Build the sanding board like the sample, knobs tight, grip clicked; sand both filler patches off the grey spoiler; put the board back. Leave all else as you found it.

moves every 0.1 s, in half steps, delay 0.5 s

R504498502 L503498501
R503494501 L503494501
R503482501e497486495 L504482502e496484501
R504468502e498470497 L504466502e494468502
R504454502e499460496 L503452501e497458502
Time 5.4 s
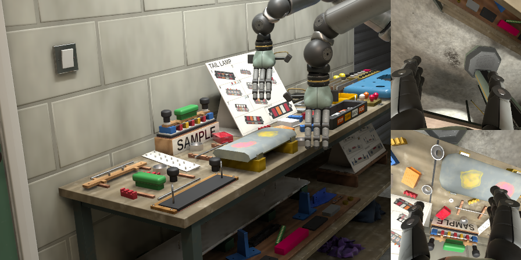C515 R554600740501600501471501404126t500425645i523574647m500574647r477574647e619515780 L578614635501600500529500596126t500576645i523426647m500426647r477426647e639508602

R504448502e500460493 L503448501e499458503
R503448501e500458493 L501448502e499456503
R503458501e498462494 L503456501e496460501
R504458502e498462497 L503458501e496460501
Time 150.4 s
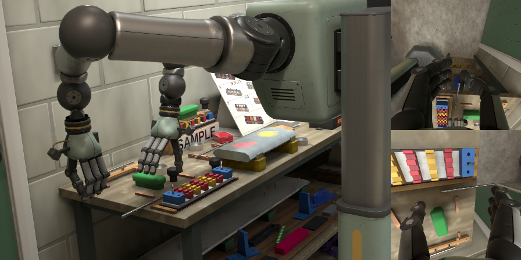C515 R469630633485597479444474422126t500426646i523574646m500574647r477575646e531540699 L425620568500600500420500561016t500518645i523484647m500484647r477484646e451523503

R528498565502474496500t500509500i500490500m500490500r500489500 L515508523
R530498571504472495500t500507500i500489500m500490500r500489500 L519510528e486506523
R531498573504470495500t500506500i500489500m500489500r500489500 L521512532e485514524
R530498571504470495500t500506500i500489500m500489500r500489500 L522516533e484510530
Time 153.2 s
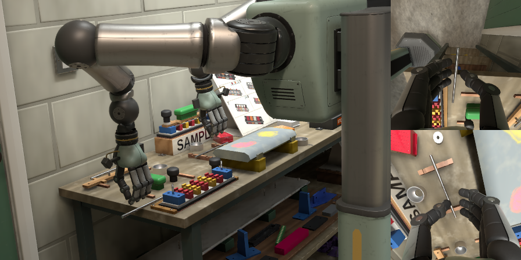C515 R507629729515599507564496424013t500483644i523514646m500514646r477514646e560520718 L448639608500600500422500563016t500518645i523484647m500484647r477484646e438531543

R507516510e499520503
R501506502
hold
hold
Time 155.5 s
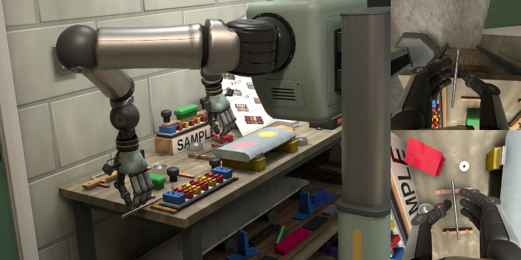C515 R513633745512598515579500439015t500482644i523516646m500515647r477516646e568525723 L448645608500600500422500563016t500518645i523484647m500484647r477484646e438534545

Lt500495500i500505500m500505500r500504500
Lt500495500i500505500m500505500r500504500
Lt500501500i500506500m500501500r500504500
Lt500497499i500502499m500502499r500501500
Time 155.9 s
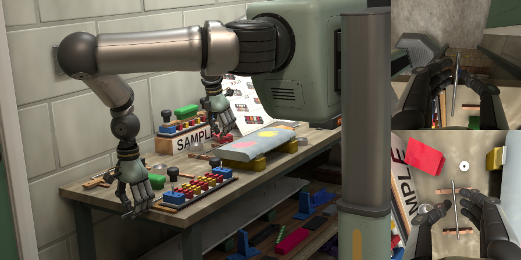C515 R513634745512598515579500439015t500482644i523516646m500515647r477516646e568525723 L448650608500600500423500563013t500517645i523486647m500486647r477485646e438537546

Lt500492497i500503498m500504498r500502499
Lt500486494i500504497m500506497r500504497
Lt500486493i500505497m500507497r500506497
L502496499i500506497r500507497
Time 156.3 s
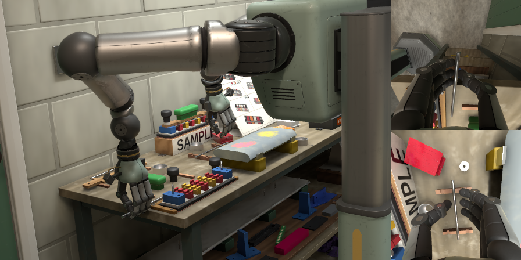C515 R513633745512598515579500439015t500482644i523516646m500515647r477516646e568525723 L448650608500600500423500563005t500512645i523490647m500490647r477490647e438537546

L502488499i500507498
L502476499t500488495m500508497
L504464499
L509460499499500498500
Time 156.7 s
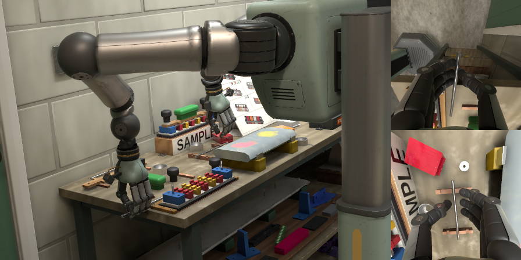C515 R513634745512598515579500439015t500482644i523516646m500515647r477516646e568525723 L448650608500600500423500563003t500512645i523492647m500491647r477490646e438537546

L507474500
hold
R501500497 L502498499
hold
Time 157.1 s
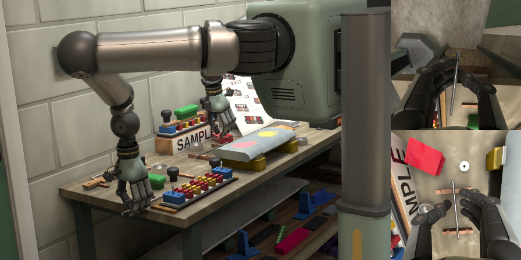C515 R513634745512598515579500439015t500482644i523516646m500515647r477516646e568525723 L448647608500600500423500563002t500511644i523492647m500491647r477490646e438535545

L504496499
L519486504499498498500e501490516
L537474512497498495500
L558458522493498493500
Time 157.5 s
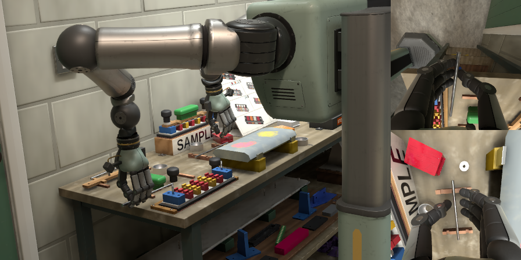C515 R513633745512598515579500439015t500482644i523516646m500515647r477516646e568525723 L449642609501600499423501563002t500511645i523492647m500491647r477490646e438533545

L575446527491496489500
L585442531490494488500
L585444531488494486500
L581456528491496487500e513474561
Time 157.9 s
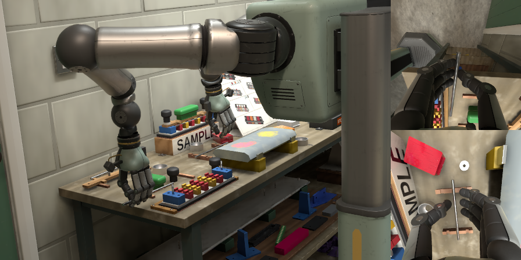C515 R513634744512598515579500439015t500482644i523516646m500515647r477516646e568525723 L450641609501600499422502563002t500511645i523492647m500491647r477490646e438532546

L576468524492496488500e518464560
L564486521493496490500e516480554
L551502517493496490500
L539522513496498493500
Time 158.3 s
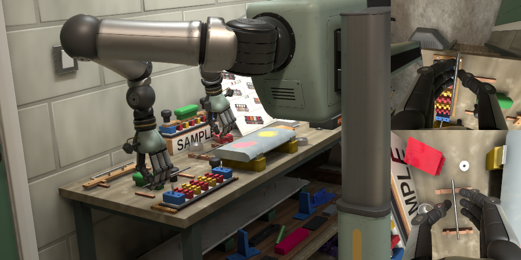C515 R513634745512598515579500439015t500482644i523516646m500515647r477516646e568525723 L465631615508599493421511560002t500511645i523492647m500491647r477490646e439528555

L527538509497500495500
L518542505
L508536502501498497500
L503528498
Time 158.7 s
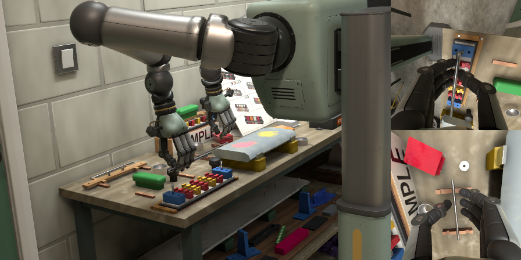C515 R513634745512598515579500439015t500482644i523516646m500515647r477516646e568525723 L481624621517598487420521556002t500511645i523492647m500491647r477490646e442522567

L501520497
L501512497
hold
hold
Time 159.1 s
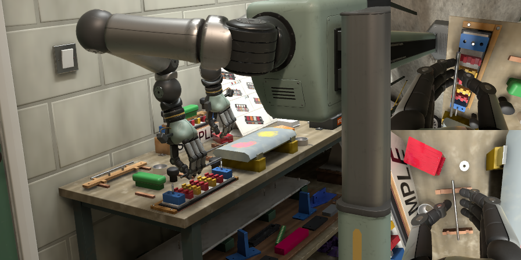C515 R513634745512598515579500439015t500482644i523516646m500515647r477516646e568525723 L488631623521597484421526555002t500511645i523492647m500491647r477490646e443527574

hold
hold
hold
hold
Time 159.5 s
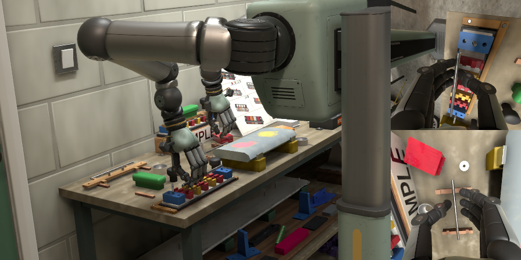C515 R513634745512598515579500439015t500482644i523516646m500515647r477516646e568525723 L488636623522596485420527554002t500511645i523492647m500491647r477490646e443531575

L501498497
hold
hold
L501498497
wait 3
L501500497499502498500
L501502497
L501502497499500498500
L499502498498500497500
L499500498498502497500
L501500497498502497500
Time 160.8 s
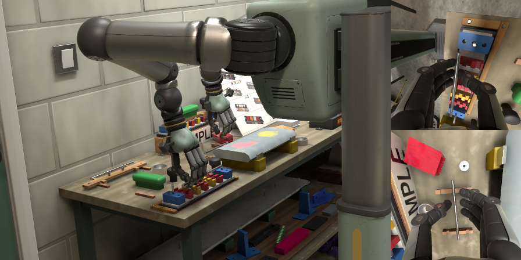C515 R513634745512598515579500439015t500482644i523516646m500515647r477516646e568525723 L488636623522596484421527555002t500511645i523492647m500491647r477490646e443531575

L502500499
L502502499499500498500
L501502497498502497500
hold
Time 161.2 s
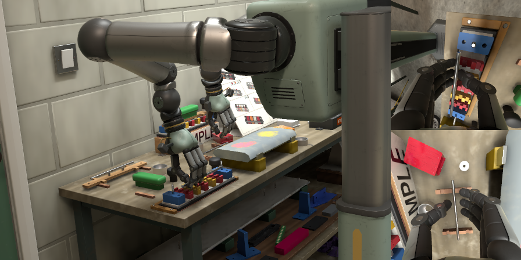C515 R513634745512598515579500439015t500482644i523516646m500515647r477516646e568525723 L488637623524596483422529555002t500511645i523492647m500491647r477490646e443532575

L499500498498502497500
L499502498
L499502498499500498500
L501502497498500497500
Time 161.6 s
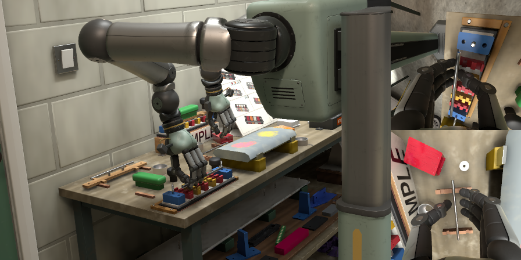C515 R513634745512598515579500439015t500482644i523516646m500515647r477516646e568525723 L488637623525595481422531555002t500511645i523492647m500491647r477490646e443532576

hold
L501500497498502497500
L501500497
L501502497499500498500
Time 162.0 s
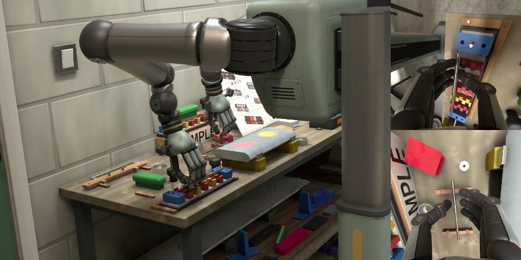C515 R513634745512598515579500439015t500482644i523516646m500515647r477516646e568525723 L488638623527594479424534555002t500511645i523492647m500491647r477490646e443533577

L501502497498500497500
L499502498t500488495i500507496m500507497
L499504498499502498500
L501504497
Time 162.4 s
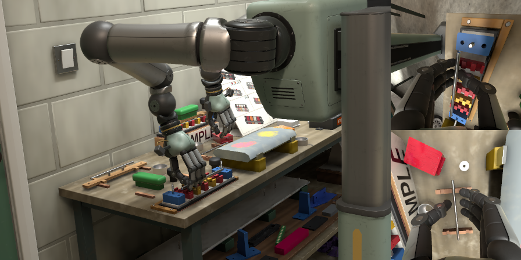C515 R513634745512598515579500439015t500482644i523516646m500515647r477516646e568525723 L488638623529593477425537555002t500511645i523492647m500491647r477490646e444533578

hold
L501500497
hold
hold
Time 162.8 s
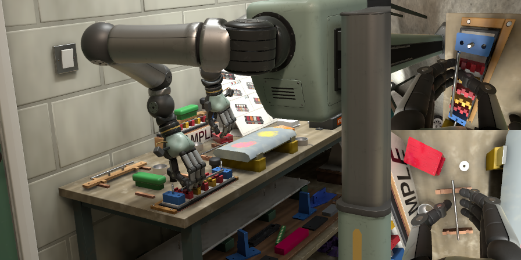C515 R513634745512598515579500439015t500482644i523516646m500515647r477516646e568525723 L487639623530592476426539555002t500511645i523492646m500491647r477490646e444534579

hold
R499498496498498501500 L501502497
R497500492498498504500 Lt500492496i500505498m500505498r500505498
R493502490496500505500 L501502497t500497499i500502499m500502499r500502499
R492504488493500504500 Lt500501500i500499500m500499500r500499500
R490506488492498505500
R488510486491498508500 Lt500501500i500499500m500499500r500499500
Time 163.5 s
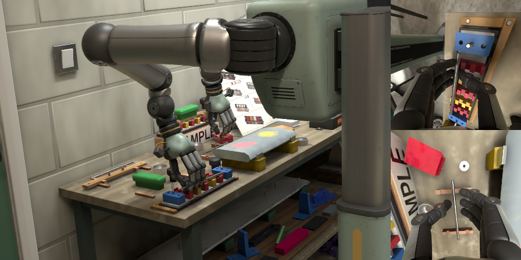C515 R513634745512598515579500439015t500482644i523516646m500515647r477516646e568525723 L488640623530592476426539555002t500511645i523492646m500491646r477490646e444535579

R488512486491498508500 Lt500501500i500499500m500499500r500499500
R488514486491500508500 Lt500503500i500497500m500497500r500497500
R488514486492500505500 Lt500505500i500496500m500496500r500495500
R491516487492498505500 L501496497t500502500i500499500m500499500r500498500
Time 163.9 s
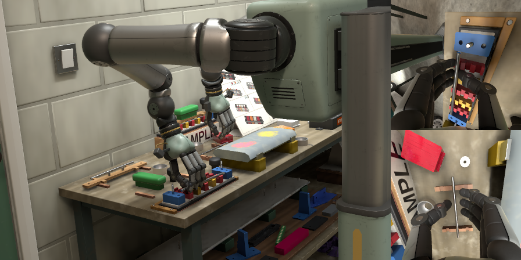C515 R512635743509599512580500440015t500482644i523516646m500515647r477516646e569526723 L488640623530592476426539555004t500512645i523491646m500490647r477489646e444535579

R493516490 L501484497t500505500i500497500m500497500r500497500
R497516492498500504500 L495470496501500502500r500499500
R497514495 L482460490503500505500i500497500
R502514496498500501500 L466458484507500507500t500501500e494460468
